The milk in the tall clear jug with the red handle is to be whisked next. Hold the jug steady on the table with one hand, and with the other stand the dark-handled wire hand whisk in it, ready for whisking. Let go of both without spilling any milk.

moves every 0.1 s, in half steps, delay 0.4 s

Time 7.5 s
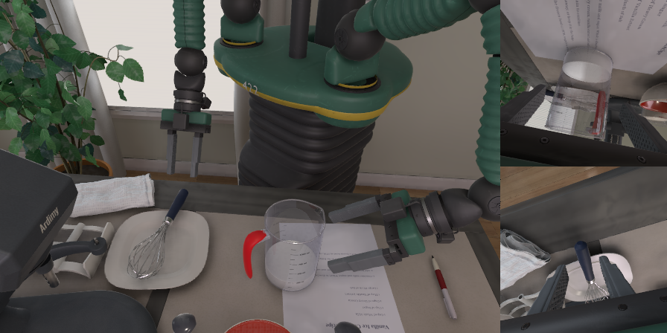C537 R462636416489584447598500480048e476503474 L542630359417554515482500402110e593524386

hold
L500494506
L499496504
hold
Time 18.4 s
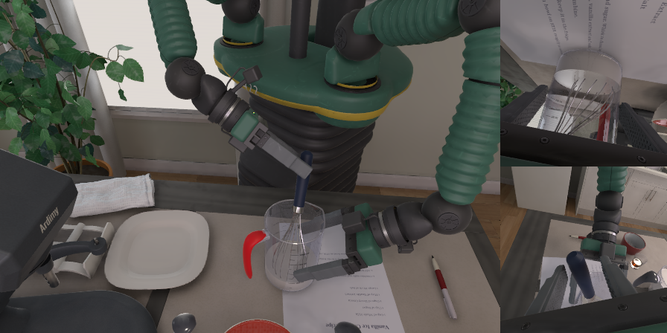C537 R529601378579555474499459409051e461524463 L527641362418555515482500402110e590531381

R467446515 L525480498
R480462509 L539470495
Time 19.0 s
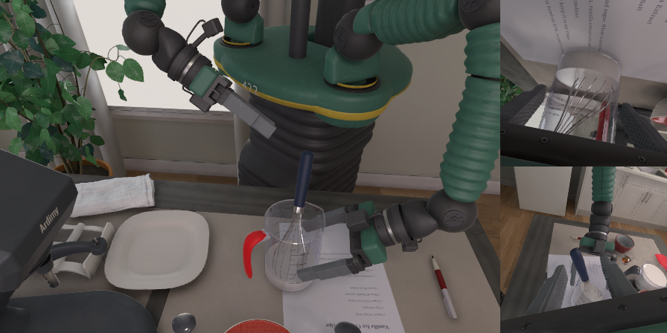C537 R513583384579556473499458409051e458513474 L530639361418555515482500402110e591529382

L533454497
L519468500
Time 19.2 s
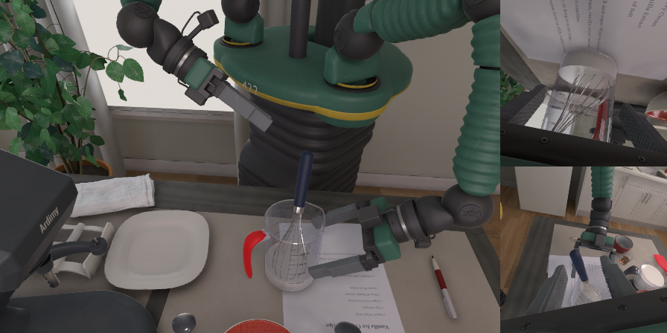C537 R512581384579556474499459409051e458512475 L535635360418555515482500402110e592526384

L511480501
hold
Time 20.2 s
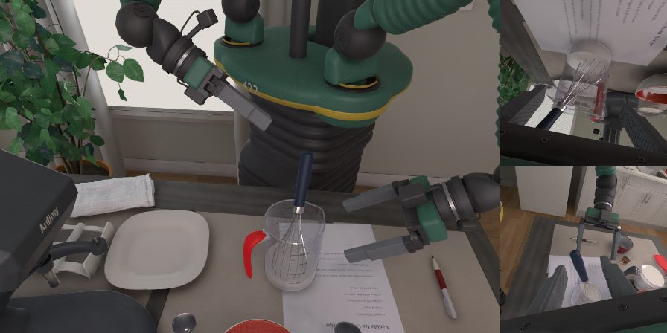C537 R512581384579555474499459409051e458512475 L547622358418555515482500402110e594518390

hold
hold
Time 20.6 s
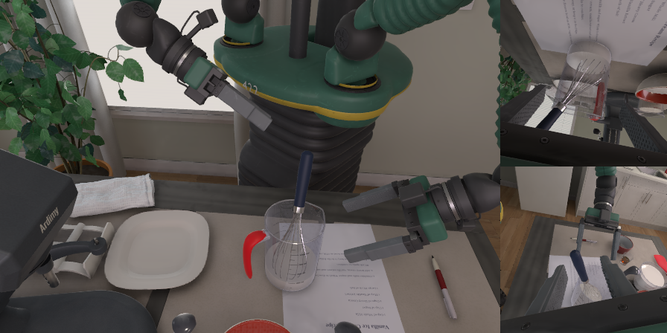C537 R512581384579555474499459409051e458512475 L547622358418555515482500402110e594518390

hold
hold
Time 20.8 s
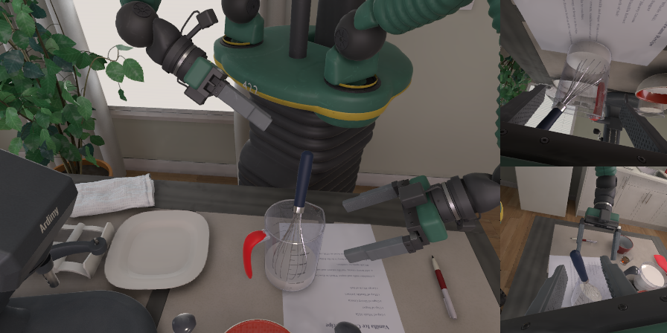C537 R512581384579555474499459409051e458512475 L547622358418555515482500402110e594518390

hold
hold
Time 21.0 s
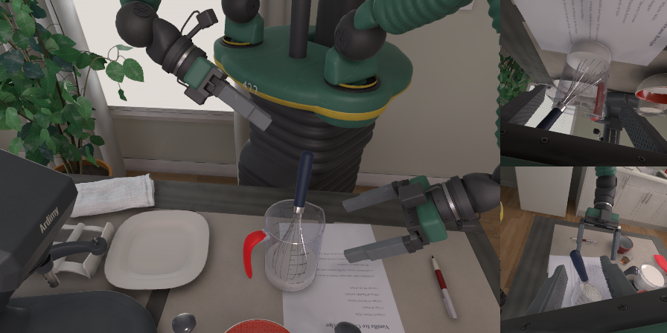C537 R512581384579555474499459409051e458512475 L547622358418555515482500402110e594518390

hold
hold
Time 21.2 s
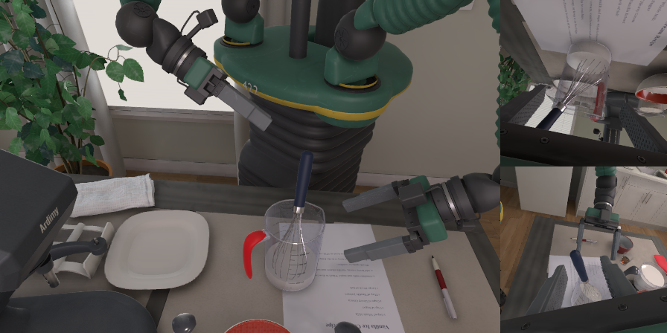C537 R512581384579555474499459409051e458512475 L547622358418555515482500402110e594518390

done
